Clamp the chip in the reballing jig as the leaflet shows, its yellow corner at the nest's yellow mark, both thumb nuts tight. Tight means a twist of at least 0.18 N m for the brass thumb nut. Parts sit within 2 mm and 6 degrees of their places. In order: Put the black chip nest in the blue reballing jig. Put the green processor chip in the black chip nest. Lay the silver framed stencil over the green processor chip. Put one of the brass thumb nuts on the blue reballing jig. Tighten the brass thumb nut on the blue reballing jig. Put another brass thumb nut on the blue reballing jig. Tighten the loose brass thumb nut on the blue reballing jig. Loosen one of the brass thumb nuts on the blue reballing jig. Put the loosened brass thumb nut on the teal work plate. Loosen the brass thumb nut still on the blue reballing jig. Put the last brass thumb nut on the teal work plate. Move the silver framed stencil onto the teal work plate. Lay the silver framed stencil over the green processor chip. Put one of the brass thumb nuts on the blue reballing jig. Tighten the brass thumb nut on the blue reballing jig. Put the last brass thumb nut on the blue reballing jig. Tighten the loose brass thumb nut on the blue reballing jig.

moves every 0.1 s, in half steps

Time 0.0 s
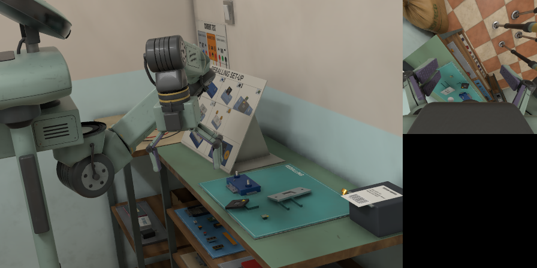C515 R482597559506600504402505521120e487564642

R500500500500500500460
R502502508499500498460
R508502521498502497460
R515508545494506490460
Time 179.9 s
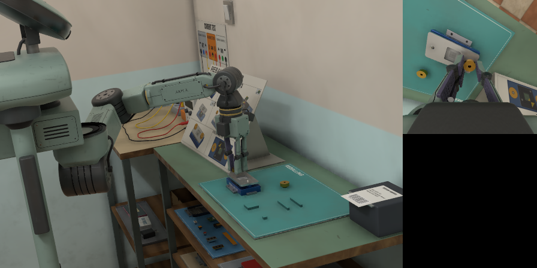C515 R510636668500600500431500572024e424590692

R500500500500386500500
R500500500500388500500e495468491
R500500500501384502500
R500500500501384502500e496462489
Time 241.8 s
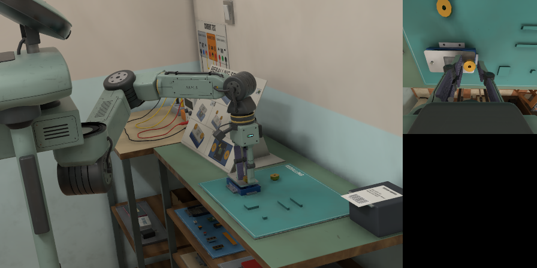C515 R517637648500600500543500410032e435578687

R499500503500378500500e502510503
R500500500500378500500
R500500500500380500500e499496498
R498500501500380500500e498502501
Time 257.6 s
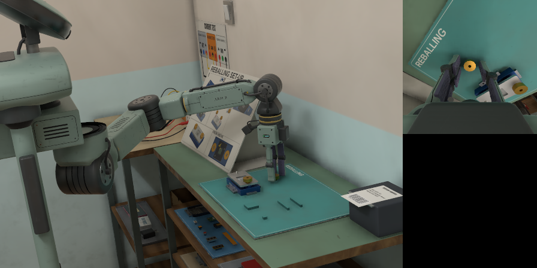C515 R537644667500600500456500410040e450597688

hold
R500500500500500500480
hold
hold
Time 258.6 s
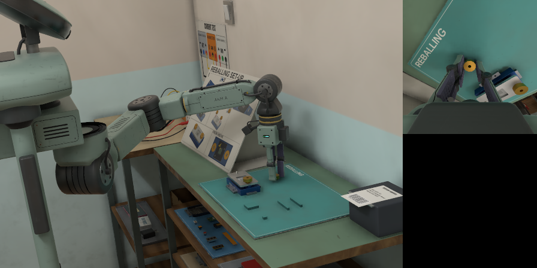C515 R537644667500600500456500410024e450597688

R500486500
R500478500
R500472500500496500500
R493470500500476500500e495478499
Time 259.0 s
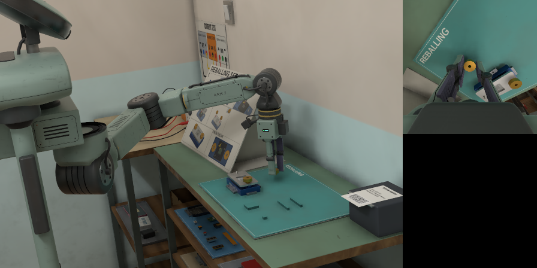C515 R537640667500600500457500410024e450596687

R484468500500452500500e482472501
R473470502500426500500e474472504
R469476502500406500500e473476505
R466480502500396500500e468476505
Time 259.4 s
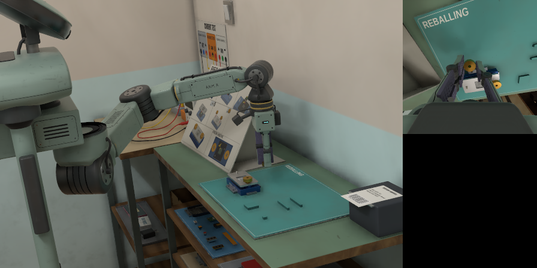C515 R531634667500600501516501401024e445590688

R466484502500392500500e465474504
R466486502500390500500e464472503
R466488502498390501500e463472501
R466490502498394501500e461472500
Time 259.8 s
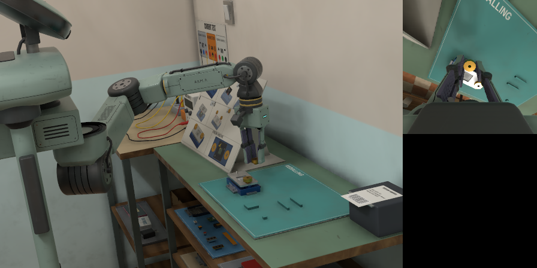C515 R523631668500600500583500444024e438584689

R464492503500390500500e460470498
R464492503500390500500e459468497
R466496502499392498500e459466494
R466498502499396498500e465486500
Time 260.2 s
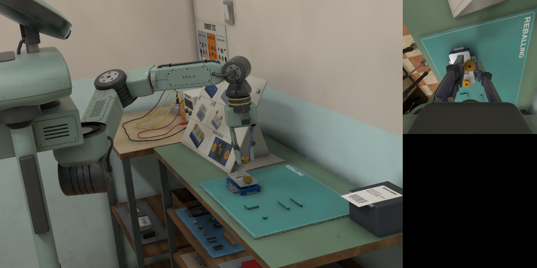C515 R516630668501600501598499521024e429577688

R468502501500402500500e470502504
R475510501498424501500
R484516500498448501500
R491518501500472500500
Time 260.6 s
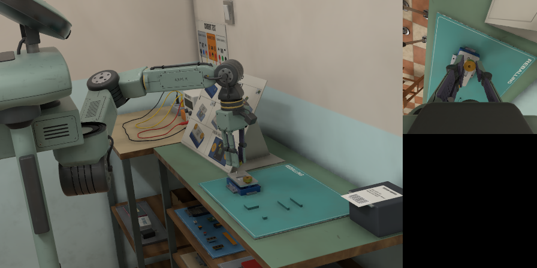C515 R511632668500600500576500565024e423577689

R497514499500490500500
R500508500
hold
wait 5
R498502501
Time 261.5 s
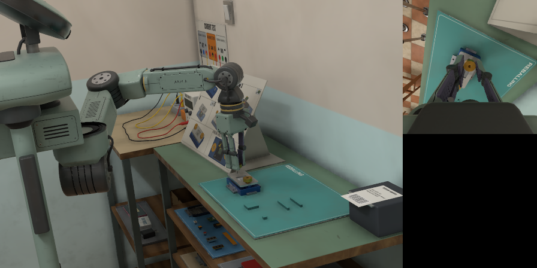C515 R511633668500600500575500566024e423578689

R497506502
R494508501
R496508500
R498510501
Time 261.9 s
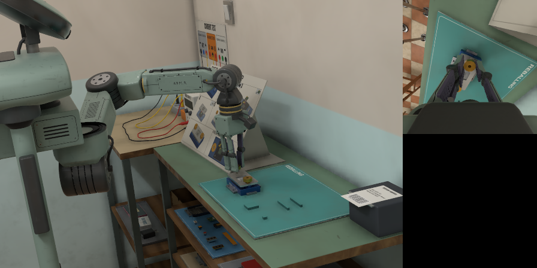C515 R510635669500600500575500566024e422578689

R500510500
R500510500
hold
R500500500
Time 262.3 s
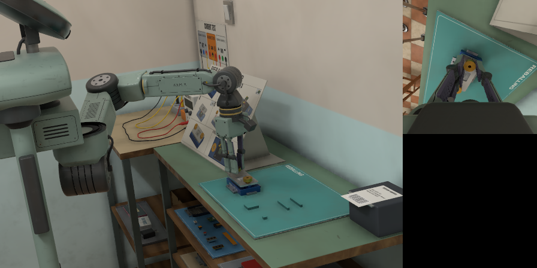C515 R510636668500600500575500566024e422579689

R501500502
hold
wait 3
R501500502500548500500
R501500502500598500500e503530510
